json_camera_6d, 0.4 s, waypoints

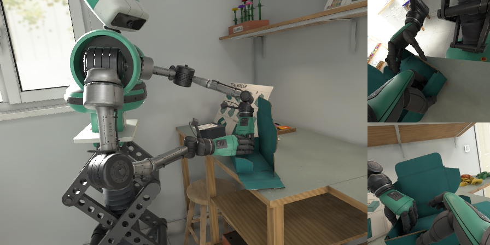R 219 92 1065, 60 25 76, 79 -31 -52, 81, tips 13 -3 125, 21 90 128, 4 96 126, -12 96 121, -28 96 106. L 257 112 1167, 16 91 38, 36 -41 84, 2, tips 20 -36 124, 24 -56 124, 4 -50 120, -13 -54 122, -28 -56 109. Base. Camera 422, -9 -97 -23
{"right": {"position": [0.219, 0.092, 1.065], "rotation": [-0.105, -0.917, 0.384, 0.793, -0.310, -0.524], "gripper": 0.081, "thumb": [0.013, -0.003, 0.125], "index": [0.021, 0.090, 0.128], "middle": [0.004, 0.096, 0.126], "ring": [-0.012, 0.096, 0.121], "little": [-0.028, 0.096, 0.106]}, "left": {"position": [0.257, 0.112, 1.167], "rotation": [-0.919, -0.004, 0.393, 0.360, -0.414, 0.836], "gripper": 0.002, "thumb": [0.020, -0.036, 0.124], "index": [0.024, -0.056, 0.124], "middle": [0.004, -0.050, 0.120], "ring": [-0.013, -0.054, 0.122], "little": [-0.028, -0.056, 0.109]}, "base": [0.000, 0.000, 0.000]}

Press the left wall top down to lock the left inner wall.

{"right": {"position": [0.222, 0.090, 1.064], "rotation": [-0.103, -0.920, 0.377, 0.787, -0.307, -0.535], "gripper": 0.080, "thumb": [0.015, 0.000, 0.126], "index": [0.021, 0.093, 0.125], "middle": [0.004, 0.095, 0.126], "ring": [-0.012, 0.092, 0.121], "little": [-0.028, 0.094, 0.107]}, "left": {"position": [0.256, 0.116, 1.168], "rotation": [-0.916, -0.006, 0.401, 0.357, -0.469, 0.808], "gripper": 0.000, "thumb": [0.015, -0.069, 0.107], "index": [0.020, -0.038, 0.115], "middle": [0.005, -0.042, 0.116], "ring": [-0.013, -0.054, 0.122], "little": [-0.028, -0.056, 0.109]}, "base": [0.000, 0.000, 0.000]}
